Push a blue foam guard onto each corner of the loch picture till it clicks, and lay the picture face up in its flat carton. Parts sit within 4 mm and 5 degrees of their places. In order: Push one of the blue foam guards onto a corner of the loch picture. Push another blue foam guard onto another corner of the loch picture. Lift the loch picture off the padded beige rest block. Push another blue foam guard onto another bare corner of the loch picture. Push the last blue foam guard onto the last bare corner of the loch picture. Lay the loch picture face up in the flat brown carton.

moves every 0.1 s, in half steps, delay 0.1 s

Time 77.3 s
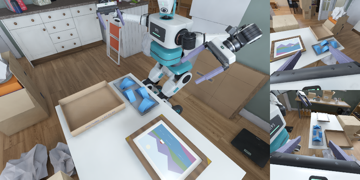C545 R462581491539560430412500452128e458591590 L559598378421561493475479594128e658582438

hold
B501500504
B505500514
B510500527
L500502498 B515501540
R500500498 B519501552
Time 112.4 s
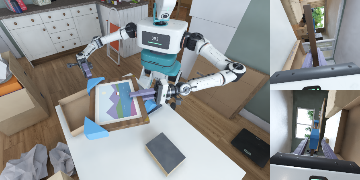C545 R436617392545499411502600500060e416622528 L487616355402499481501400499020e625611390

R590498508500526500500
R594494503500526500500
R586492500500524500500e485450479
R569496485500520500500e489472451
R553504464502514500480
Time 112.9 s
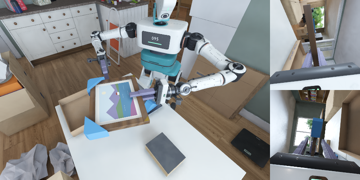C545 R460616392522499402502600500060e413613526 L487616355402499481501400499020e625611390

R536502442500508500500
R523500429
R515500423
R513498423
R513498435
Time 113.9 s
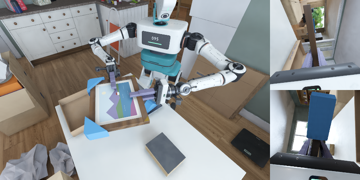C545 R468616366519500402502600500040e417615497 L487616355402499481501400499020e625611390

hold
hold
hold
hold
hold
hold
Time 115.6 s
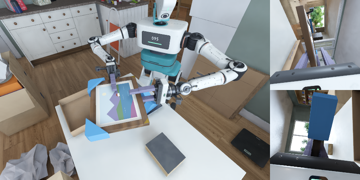C545 R468617366518503402501600503020e417613496 L487615355402500482500400500050e625608389

L538504507
L557504512
L571504515500500500500
L569506517502498498500
L555510522503496492513
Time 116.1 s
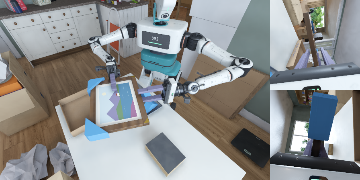C545 R468617366518502402501600503020e417613496 L501616357402500481500400499050e639605397

L532512524503494482500
R500492502 L514514529504492474500
R498492502 L502516532504488470500
R496490502 L498516532506486466500
R494488504 L496518534506486466500
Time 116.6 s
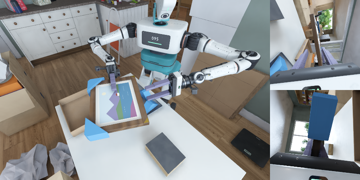C545 R468617366518502402501600503020e417612497 L507620364406521473480402494063e643598400

R490488505 L496518534504486466500
R485488507494498500500 L498516534506486466500
R479484507 L500516534506486464500
R473484508494498500500 L500518534504488464500e446454472
R473480510492498499500 L500518534506486466500
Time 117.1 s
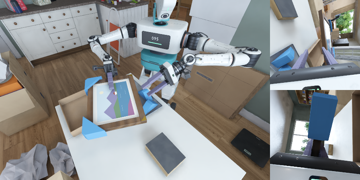C545 R463615367521502402501600502020e415611501 L507626374424554463448416484063e633589393

R467480512 L502518534506486466500
R465480514492500497500 L502518534504486466500
R461478513492498499500 L502520534504486466500
R459478513492498499500 L502522534506486466500
R457476513 L504522534506486466500
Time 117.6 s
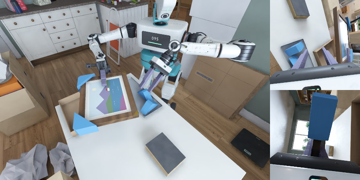C545 R454612371523500403501600500020e414611508 L507631383448574458429435473063e612576388

R461478513494500500500 L503522536506486466500
R463478513494498500500 L503522536504486466500
R465478512492498499500 L503524536504486466500
R469480510 L503524536506486466500
R473484510494498500500 L503524536506486466500
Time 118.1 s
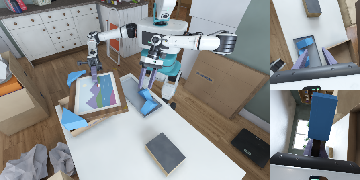C545 R443608374525498403501600498020e413610514 L508637392480589458417462459063e586568389

R479482509 L505524536506486466500e412486524
R481482507 L505522538506486466500
R488486505494500498500 L503520538504486468500
R492488503 L504524534504488470500
R494490502 L506530524504490474500
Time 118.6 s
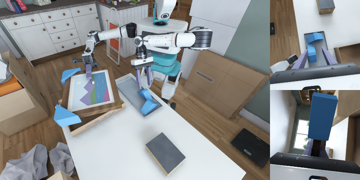C545 R437606376526498404501600498020e413609516 L509644403515592463416492446063e563568396

L507536515503494482500
R502490500494498500500 L506536502503496492500
R502490500 L504528496
L504516498
L502504500
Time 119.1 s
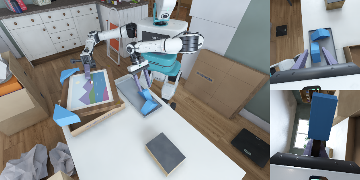C545 R436606376527498404501600498020e413609516 L510652405527590466418503442063e558573397

hold
hold
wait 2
R502488500
R502486500
hold
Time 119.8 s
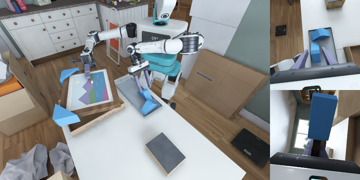C545 R436605376527498404501600498020e413609516 L510652404527590466418502442063e558573396

hold
hold
L502516502498502502500
L502532502498504504500
L502542502
L502542500498500502500e492518497
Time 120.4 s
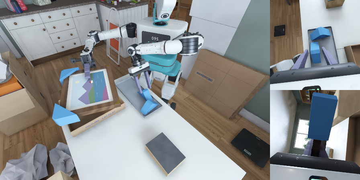C545 R436605376527498404501600498020e413609516 L510657405524590465417500444063e558575396

L500534500e494510500
L502522500
L500512500
hold
hold
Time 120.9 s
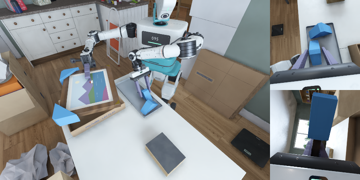C545 R436605376527498404501600498020e413609516 L510664404524590464417500444063e557578396

L502498500500500500460
L502498500500500500460
L502498500500500500460
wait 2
L500500502500500500460
L500496502500500500490
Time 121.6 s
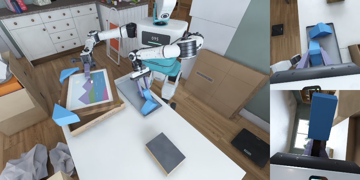C545 R436605376527498404501600498020e413609516 L511664404524590464417500444043e557578395

L500484500500500500490
L500466500500500500490
L500444500
L500430496500502502500
L495428484500506506500
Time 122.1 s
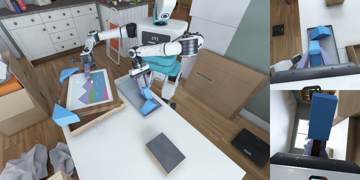C545 R436605376527498404501600498020e413609516 L510655404524590464417499444043e560572396

L492434469499512510500e540464497
L487442453499518516500
L484446443498522522500
R502490502 L482450435498524526500
R500490502 L481450432498526526500
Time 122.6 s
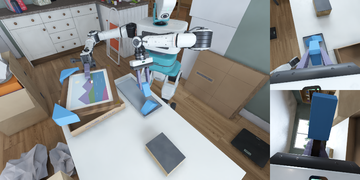C545 R436605376527498404501600498020e413609516 L507637390501592461410484460043e577566392

R498488504 L481448432498526526500
R496488506 L479448434496526526500e575508487
R495488508496498500500 L479450434496526526500e571512489
R495488508 L480452434498526526500e567520491
R493488508 L480454434500526526500e561528490
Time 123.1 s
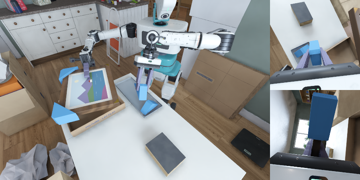C545 R435604378528499404500600499020e413607518 L501624374473589463409464481043e596570388

R493490508494500498500 L480452436498526528500e553530492
R493486510494498498500 L482454437498526528500e547532493
R493486510 L482454437498526526500e536532495
R491488509 L482456437498526526500e523534494
R495488508 L482456437496526528500e515532493
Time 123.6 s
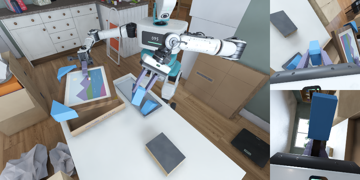C545 R432603380528498404501600498020e412607520 L496612356443578473419442503043e607578386

R496488506494498500500 L482456437496526528500
R498488506 L484456437498526528500
R496490504496500498500 L484458437498526526500
R500490504 L486460441496524526500
L487466455496518522500
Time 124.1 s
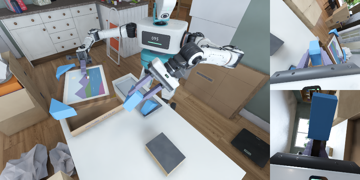C545 R430602382529499404501600499020e412606522 L491600338421561490439424522043e602587384

R502492502 L492476467497514516500
L495486484
hold
hold
L502500500500500500500
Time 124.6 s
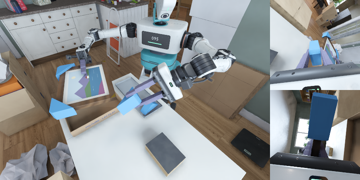C545 R430602382529499404501600499020e412607522 L490596332415553496448419528043e598588383

L502500500
hold
L500498504500500502508
L494502506504500506500
L483506509507500513500
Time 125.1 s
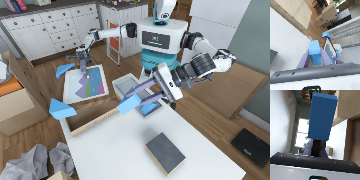C545 R430602382529499404501600499020e412607522 L489596332414551496450418527043e598589383

L473510514512500523500
L467512520516500529500e512544497
L467512520514500527500
L469510518512500523500
L475506514509500519500
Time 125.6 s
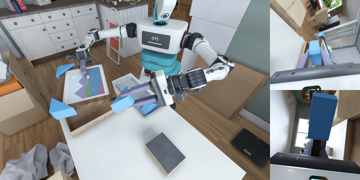C545 R430602382529499404501600499020e412607522 L481599336406533501468407517044e600600382

L483504511505500512500
L491504507503500508500
L498508504505500508500
L500510502505500510500
L498508502507500513500
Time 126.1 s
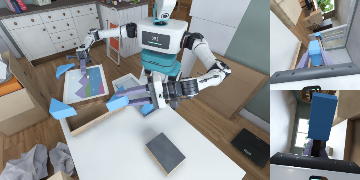C545 R430602382529499404501600499020e412606522 L478602338402521503480403511044e600607383

L498504502509500515500
L496502504509500519500
R502490500492498497500 L492502505509500517500
L489500507507500515500e489538507
L483498511505500510500e483532507
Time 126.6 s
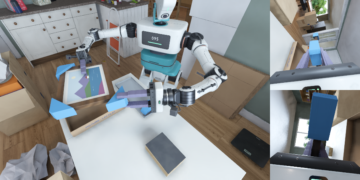C545 R430602382529498404501600498020e412607522 L476602339400507504493400503044e599617384

R504490498 L479498513503500508500e482524505
L475498516502500506500e478522504
L473500516502500504500
L477498514
L481498511
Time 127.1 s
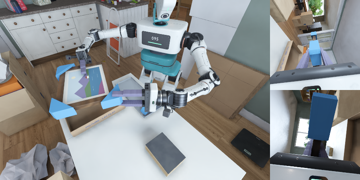C545 R430602382530498405501600498020e413607522 L469602343400500504500400500044e594622386

L487498509
L491500507
hold
L496500506
hold
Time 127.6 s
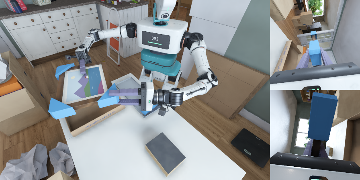C545 R430602382529498404501600498020e413607522 L468602343400500503500400500044e593622386

hold
L504498502
L510498499
L510498497
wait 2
L502498500500502500516
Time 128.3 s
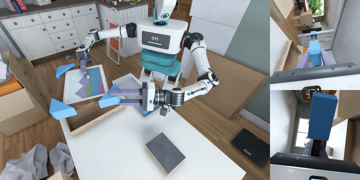C545 R431602382530498404501600498020e412607521 L469602343400500503500400500044e593622386

hold
hold
hold
hold
L502498502
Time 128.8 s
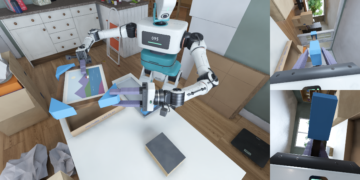C545 R430602382530498405501600498020e413607522 L469602343400500504500400500060e593622386

L504498502
R502492500496500500500 L518498501
L534500500
L556500498
L568500501498500498500e562498504
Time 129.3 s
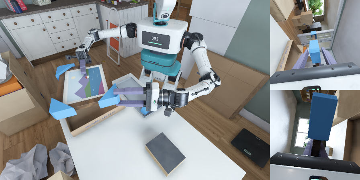C545 R430602382530498404500600498020e412607522 L476602342400500504500400500060e599623386

L566506507494500494500
L553512518489502489503
R502492500 L536520527483504481500
R502494500 L526524532478506476500
R500496500 L524528534474504474500
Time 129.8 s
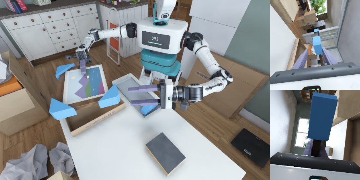C545 R430602382530498404500600498020e412607522 L490607348402517505484403516063e614619387

R498498498 L524530534474504472500
R498498498 L524528534476504472500e532462502
R496500498 L524526534476504474500
R496504500 L524528534474506474500
R494506498 L524532534476506472500
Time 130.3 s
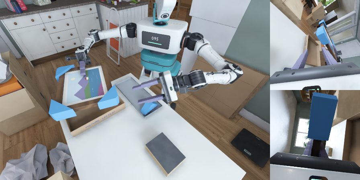C545 R429605382530498405500600498020e413609521 L496615357408540501464415537063e622610388

R494508496 L526532534476504472500
R492508495494502498500 L526532534474504472500
R490512497 L526534532474504472500
R490514497 L526536532476504472500
R490512495 L526536530476504474500
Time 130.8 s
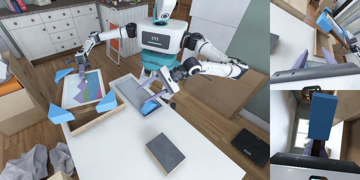C545 R426610381529498404501600498020e413612520 L502625365422562492445438557063e625605389

R492508495496502500500 L526538530476504474500
R492508497 L526540532476504472500e498480498
R494506498 L526538532476504472500
R494504498 L526538532476504472500
R496502498 L526542530476504472500
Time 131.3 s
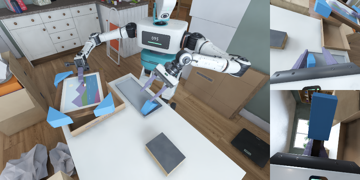C545 R424614380528499404500600499020e414615519 L510637374441577476435472571063e624601388

R498498498 L526540530474504472500
R498498498 L526540530476504474500
R498498500 L521540521479504479500
L511542513485502483500
L500540504493502491500
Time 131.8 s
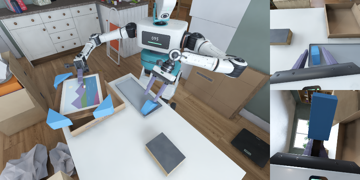C545 R423615379528499404501600499020e414616519 L515648380456581462434499576063e618601386

L494534498
L496520496
L498504500500500500500
hold
hold
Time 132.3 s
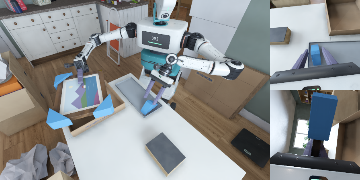C545 R423615379528499404500600499020e414616519 L514652379456582462435500576063e616603386

L500516500
L500534498
L500542498
L498542498
L498534498
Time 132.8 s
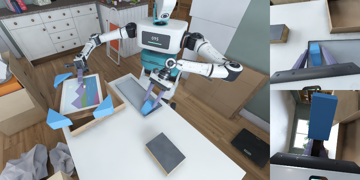C545 R423615379528499404500600499020e414616519 L514660378456582462435500576063e616607386

L500524500
L500510502
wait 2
L500500500500500500460
L500500500500500500460
L502498500500500500460
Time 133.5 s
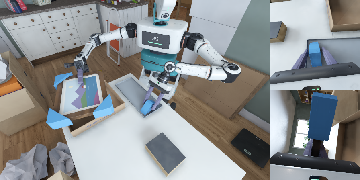C545 R423615379528499404500600499020e414616519 L513664378456582462435500576063e616609386

L502498500
L500498500500500500460
L500500500500500500490
L500496500500500500490
L502484500500500500490
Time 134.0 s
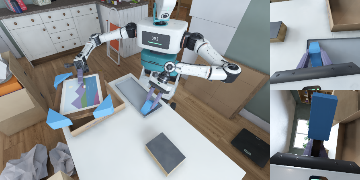C545 R423615379528499404500600499020e414616519 L514663378456582463435500576043e616609386

L500466502
L500446502
L498432504498502500500
L489434509494506500500
L481446517490510499500
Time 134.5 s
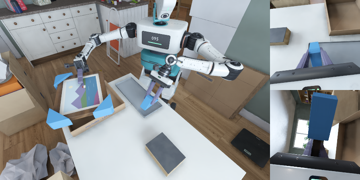C545 R423615379528499404500600499020e414616519 L512649379455581462436501577043e615602385

R502494500 L470458524484518499500
R502494500 L460466529480524497500e461476491
R502496498 L455470535478526498500
R502498498 L453474537476526498500
R504502498 L453476539476526498500
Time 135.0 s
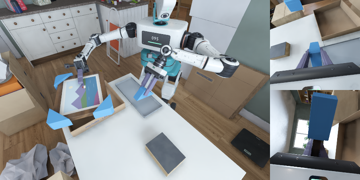C545 R423616379528499404500600499020e414616518 L502640387448574457454518587043e603597383

R504502498 L451476539476528498500
R504506498 L451476539476528498500
R504508498 L453476539476528498500
R504510496 L453478539478526498500
R504510496494502500500 L453480539478526498500
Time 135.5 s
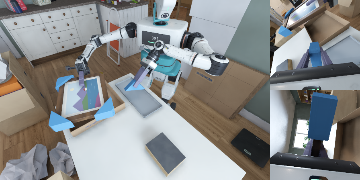C545 R424620378528499404500600499020e415619518 L488634398439566456478539589043e590593383

R504516496 L453480539476528498500
R504516498 L453480541476528498500
R506514496 L453482541476528498500
R506512496494500498500 L453484541476528498500
R504510496 L453486541478528498500
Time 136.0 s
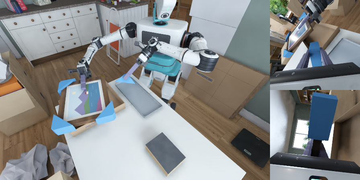C545 R425627377527498404500600498020e416623517 L474629410428557460504561579043e578588385

R504508498 L453486541478528500500
R504506498 L453488541476526498500
R504504498 L453486541476526498500
R504502498 L453486541476528498500
R502500498 L457488541478528498500
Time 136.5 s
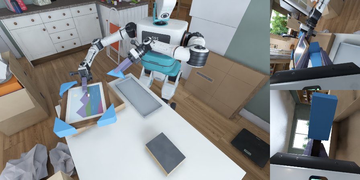C545 R425630377527498404501600498020e417626516 L460625421420550468524576560043e567583389

R502496500 L466490534482522499500e477470518
L476492522488514499500e485464517
L487496511494508500500e493474512
L498498504e498492504
hold
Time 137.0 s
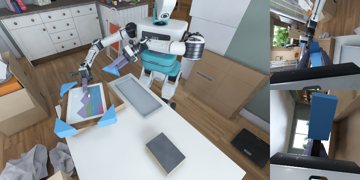C545 R425630377527498404501600498020e417626516 L456624425417548471530581551043e564577392

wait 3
R502494500
L502500502
hold
hold
L502500500
hold
L498502496496500502508
L493504489490500505500
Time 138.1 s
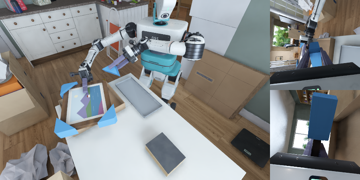C545 R425631377527498404501600498020e417626516 L456625424417548471529581550043e564578392

L487508479483498511500
L482512469475498514500
L480512467471500516500
L482512467473500514500
L484508473479500513500
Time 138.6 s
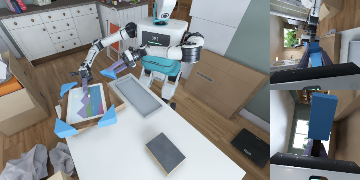C545 R425631377527498404501600498020e417626516 L451628416413530462518593531044e560584392

L487506481485500509500
L493506487490500505500
L498508494492500503500
L500508496492498505500
L500506498489498507500
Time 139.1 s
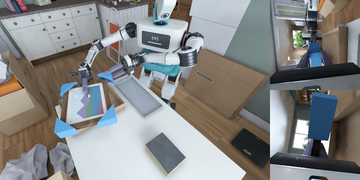C545 R425631377527498404500600498020e417626516 L449630413411521459513597522044e558588392

L500506500487500507500
L498506498483500509500
L496504496483500509500
L495502492485500507500
R502492500 L493500485488500505500
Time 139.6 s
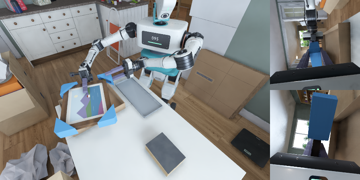C545 R425631377527498404500600498020e417627516 L448631412410507457505600508044e555593393

L491500481490500503500
L488498477494500504500
L486498473496500504500
L488498473
R500494500 L489498479
